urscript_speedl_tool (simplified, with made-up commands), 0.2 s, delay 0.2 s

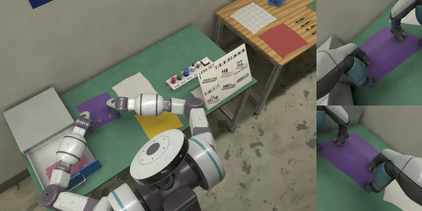R -381 1722 1039, 0 100 0, -64 0 77, 46, tips 21 25 153, 29 92 154, 6 92 154. L -544 1722 945, 0 100 0, 37 0 -93, 47, tips 21 -24 153, 30 -91 154, 6 -91 155. Base. Camera 1742, -4 85 53, 100 5 0

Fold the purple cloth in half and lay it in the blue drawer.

right: speedl(in_tool([0.000, 0.000, 0.000, 0.00, 0.00, 0.00]), a=5)
right: rq_move(160)
right: set_thumb([0.000, 0.000, 0.000])
right: set_index([-0.003, -0.019, -0.001])
right: set_middle([0.000, -0.005, 0.000])
left: speedl(in_tool([0.000, 0.000, 0.000, 0.00, 0.00, 0.00]), a=5)
left: rq_move(160)
left: set_thumb([0.001, -0.012, -0.001])
left: set_index([0.000, 0.006, -0.003])
left: set_middle([-0.001, 0.010, -0.001])
set_base([0.000, 0.000, 0.00])
